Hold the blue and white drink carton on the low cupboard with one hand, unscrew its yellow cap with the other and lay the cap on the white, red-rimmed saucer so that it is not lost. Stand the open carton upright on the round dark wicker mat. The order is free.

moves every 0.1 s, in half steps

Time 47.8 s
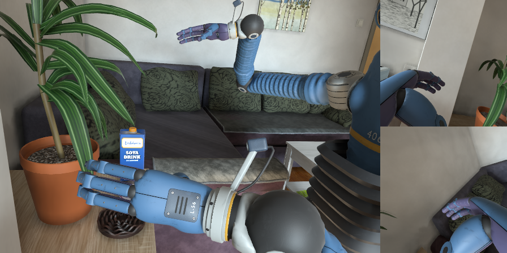C519 R500504514420535451447498585116t515473639i523611642m506611642r489611637e581554618 L483556347445533577583535544116t515527639i523389642m506389642r489389637e617634326

R502496498 L502496498
R503500493502500498500t500503501i500496500m500496500r500496500 L502502509
R507504485503502494500t500506502i500493500m500493500r500493500 L503508525
R511510474506502489500t500509502i500490500m500490500r500490500 L503520547
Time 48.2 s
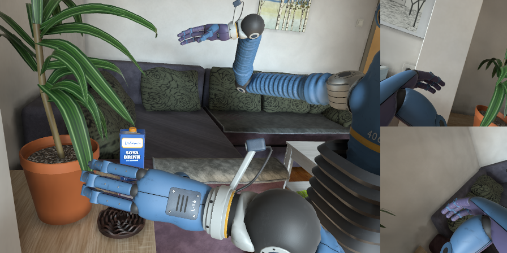C519 R500505512421538452448498585112t515478640i523605642m506605642r489606637e579555616 L483557351445533577583535544116t515527639i523389642m506389642r489388637e618635327

R513514464509502483500t500510501i500490500m500490500r500490500 L504528566502498498500
R512520456510502478500t500508503i500490500m500490500r500490500 L505534582
R514524448511504476500t500509501i500490500m500490500r500490500e433486443 L505536591502498498500
R515524450513504476500t500511500i500490500m500489500r500489500e447468456 L504534586
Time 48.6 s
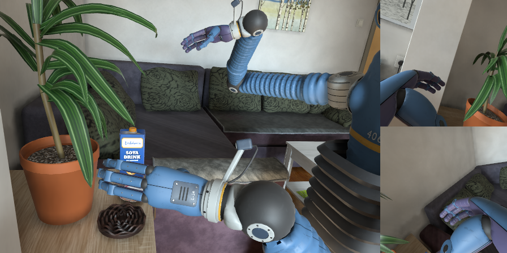C519 R503511503427553457449500586086t515491643i523591642m506592642r490592637e567553606 L483565369444533576583533546116t515527639i523389642m506389642r489388637e619642338

R514518458512502480500t500512499i500490500m500489500r500489500e466452473 L505528570502500500500
R513516462509502483500t500503499i500490500m500489500r500490500e485434493 L505522560502500500500
R511518463509502483500t500503500i500495500m500495500r500495500e496416501 L503524558502498498500
R511514463508502481500t500504498i500495500m500495500r500495500e498406498 L503522562e510516532
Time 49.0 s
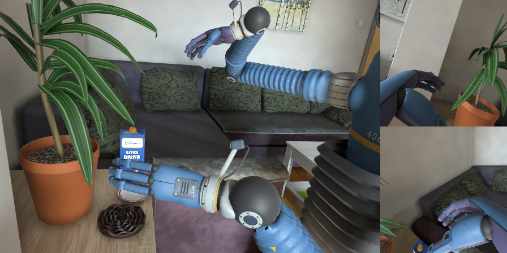C519 R505517495434565463451500587069t515496643i523581642m506580642r490581637e562539603 L484571382444532576582532547116t515527639i523389642m506389642r489388637e621648349

R511518463508502481500t500507499i500496500e497410493 L505526562e515510507
R512520459510502481500m500497500r500497500e495410485 L504530566502500498500e514512515
R512522456510502478500t500504501e491406474 L504532576e514512515
R513524452511504476500t500501500e485406461 L505534584502498498500e512510512
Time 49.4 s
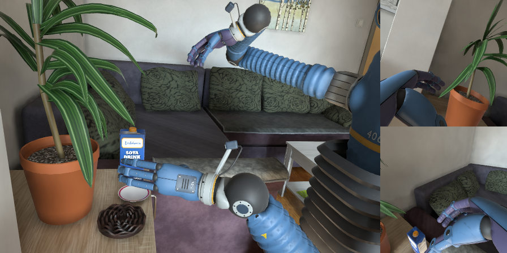C519 R507523487444577469453502588060t515502643i523577642m506577642r490578637e561518599 L484578398444532576582531548116t515527639i523389642m506389642r489388637e624650352

R516526446513504474500t500507501i500496499m500498499e481408452 L506536589e512510510
R517528444515502472500t500501500i500499500m500500499e478416443 L505538594e508508510
R515528444513502472500t500501500i500502500m500501500r500501500e475426436 L505538594502498498500e505506515
R515530444513504474500t499500500i500502501m500501501r499500500e474436432 L501536594e498502512
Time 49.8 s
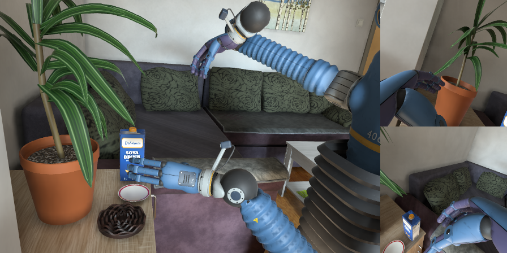C519 R511531476460589479456502590057t515505643i523577642m506577642r490578637e557500588 L485587418443531576582529550116t515527639i523389642m506389642r489388637e626652355

R515530444513504474500t500501500i500501500r500499500e473442428 L496532597504498499500e485496505
R515530444513504472500r500499500e473450426 L486528597505498497500e473488505
R513530443513504472500e476450422 L476522595507496495500e457482512
R513530443513504474500e482442419 L468512594507494495500e444474518
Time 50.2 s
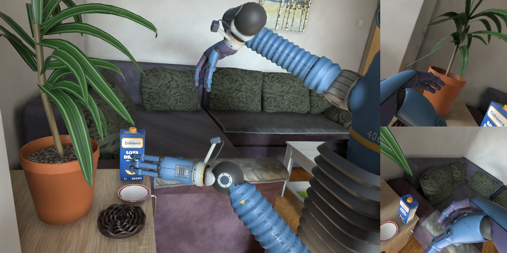C519 R514539465478597489459501591056t515506644i523577642m506577642r489577637e552487572 L480593439441530575581525553116t515527639i523389642m506389642r489388637e621650357

R514532446513502474500e489438417 L460508592507494493500e433468520
R514528448513502476500e495438418 L455498587509492494500e429466532
R513524454510504479500e496450424 L455496577509492494500e443476553
R509520463507502483500e496462436 L461496566507494493500e452480550
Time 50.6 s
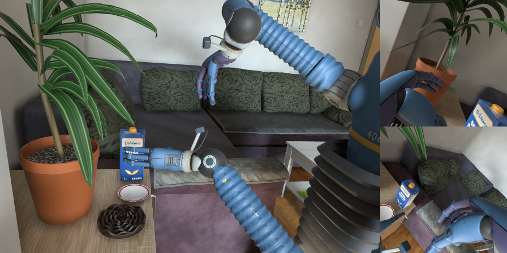C519 R517546455495600497462500592056t515506644i523577642m506577642r489577637e550474554 L470594457439528574579517559116t515527639i523389642m506389642r489388637e608645365

R507512473507502487500e499474451 L472496550505496495500e460478527
R508508481504502491500e498484465 L484496530e474486518
L493496513502498498500e490496512
R503496496 Le497498506
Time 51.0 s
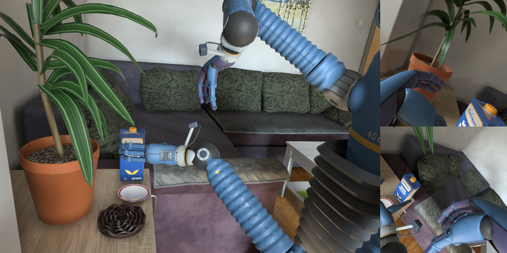C519 R518548452500600500463500593056t515506644i523577642m506577642r489577637e551469547 L467594463438527574578514561116t515527639i523389642m506389642r489388637e602642370

hold
hold
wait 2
R505494497 L503494496
L503492496
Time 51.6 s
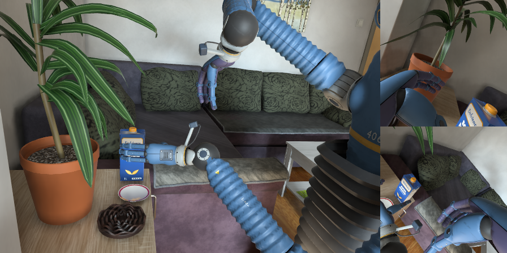C519 R518547452500600500463500593056t515506644i523577642m506577642r489577637e551469547 L467594463438527574578514561116t515527639i523389642m506389642r489388637e602642370

L503492496
R502496498
hold
hold
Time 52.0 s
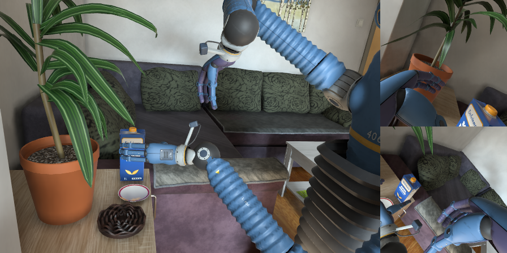C519 R518547452500600500462500593056t515506644i523577642m506577642r489577637e551469547 L467594463438527574578514561116t515527639i523389642m506389642r489388637e602642369

L493506513
L484516530
L475524548
L468528563e484496562
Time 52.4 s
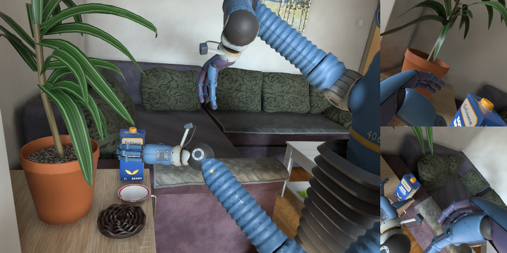C519 R518547452500600500462500593056t515506644i523577642m506577642r489577637e551469547 L462598471438527574578514560116t515527639i523389642m506389642r489388637e601642376

L466526573e470482551
L466518575e451462523
L469510566e445456512
L474508552e452458507
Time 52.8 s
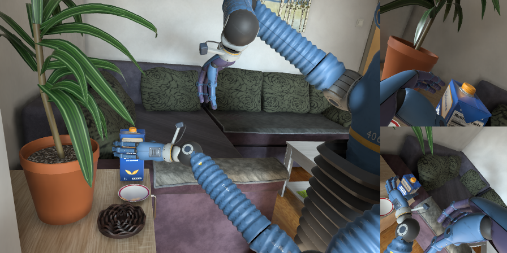C519 R518547452500600500462500593056t515506644i523577642m506577642r489577637e551469547 L455603486438527574578514561116t515527639i523389642m506389642r489388637e592636383

L479504539e457460502
L483496525e462460495
L492496511e476474496
L498494502e490490500
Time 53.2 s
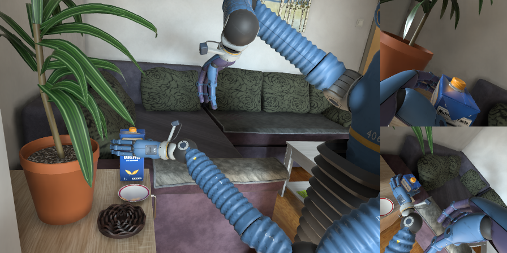C519 R518547452500600500463500593056t515506644i523577642m506577642r489577637e551469547 L452603491438527574578514561116t515527639i523389642m506389642r489388637e585629382

Le496498501
hold
Li500505500m500509500r500507500
Li501514503m500513501r500513502
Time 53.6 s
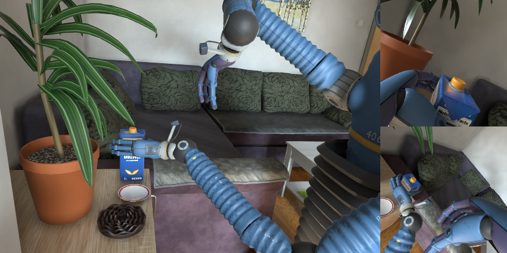C519 R518547452500600500463500593056t515506644i523577642m506577642r489577637e551469547 L451603491438527574578514561116t515527639i523393642m506395642r490393638e585628382

L502496498i504514502m501513500r498513502
Li504514502m501511501r498513501
Li502514501m500510501r499513500
Li499513500m500510501r501513500
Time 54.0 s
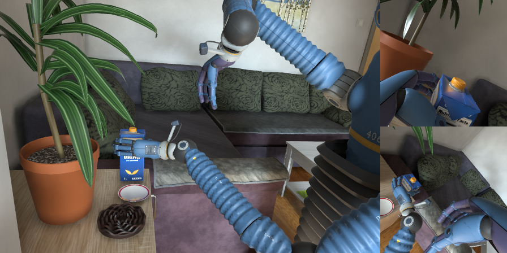C519 R518547452500600500462500593056t515506644i523577642m506577642r489577637e551469547 L451603491438527574578514561101t515527639i527412645m507410643r488411639e585628382

Li498513499m500510500r501512499
Li498513499m500510500r501513499
Li498513498m500509500r500513498
L504496501500498500500i498513498m500509500r500513498
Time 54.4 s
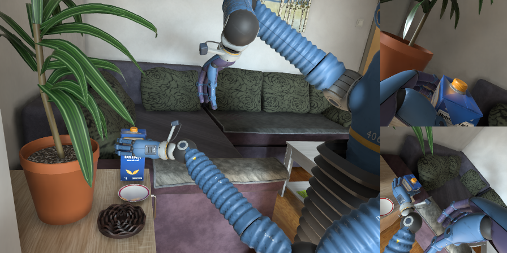C519 R518547452500600500462500593056t515506644i523577642m506577642r489577637e551469547 L451603491438527573578515561096t515532636i526421644m507420644r488418639e585628382

Li498513498m499510500r500513498
Li498513498
Lm500507499r501512498
R503500496 Lt499493503m500506499
